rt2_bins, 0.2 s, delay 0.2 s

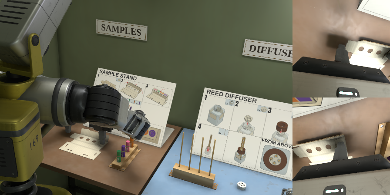R 504 -104 16, 0 0 -100, -29 -96 0, 0. L 555 73 27, 0 0 -100, -29 -96 0, 0. Base. Camera -652 -402 782, 91 8 -41, 11 -99 5

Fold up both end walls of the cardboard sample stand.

0 128 128 128 128 128 128 255 126 123 126 128 128 128 255 128 128 128
